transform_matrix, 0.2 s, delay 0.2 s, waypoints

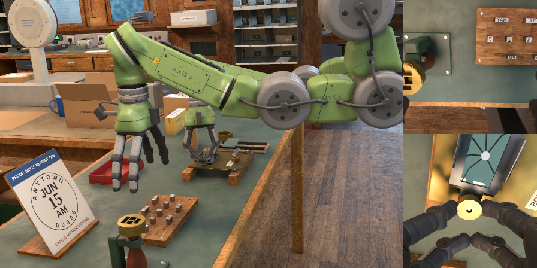R 499 -108 64, -7 21 -98, -95 -31 0, 19, tips 19 -17 147, 18 17 147, -18 8 143, -18 -7 143. L 483 285 185, 0 0 -100, 0 -100 0, 126, tips 18 74 147, 18 -74 147, -18 -74 147, -18 74 147. Base. Camera 54 1065 535, 34 -89 -30, -94 -33 -7
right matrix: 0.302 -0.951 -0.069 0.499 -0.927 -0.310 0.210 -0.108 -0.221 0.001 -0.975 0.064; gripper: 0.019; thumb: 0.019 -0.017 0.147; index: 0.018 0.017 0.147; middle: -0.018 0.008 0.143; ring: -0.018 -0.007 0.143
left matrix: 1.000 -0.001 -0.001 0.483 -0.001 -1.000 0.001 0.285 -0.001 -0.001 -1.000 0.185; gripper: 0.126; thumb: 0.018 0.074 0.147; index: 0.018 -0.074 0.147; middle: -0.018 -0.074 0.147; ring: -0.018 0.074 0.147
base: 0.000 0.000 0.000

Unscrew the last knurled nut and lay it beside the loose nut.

right matrix: 0.938 -0.272 -0.215 0.489 -0.266 -0.962 0.059 -0.119 -0.223 0.002 -0.975 0.064; gripper: 0.004; thumb: 0.019 -0.010 0.145; index: 0.018 0.008 0.143; middle: -0.018 0.007 0.143; ring: -0.018 -0.006 0.143
left matrix: 1.000 -0.001 0.000 0.483 -0.001 -1.000 0.001 0.285 0.000 -0.001 -1.000 0.185
